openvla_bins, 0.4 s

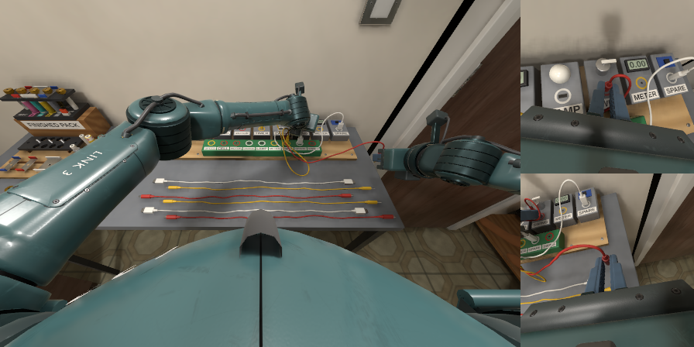R 328 -43 501, 0 -12 99, 100 0 0, 10. L 144 -170 654, 27 -8 96, 93 28 -24, 10. Base. Head 0 52. Camera 470, 0 -62 -79

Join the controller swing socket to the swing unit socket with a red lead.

128 128 128 128 128 128 0 127 130 129 128 128 128 0 128 128 128 128 128
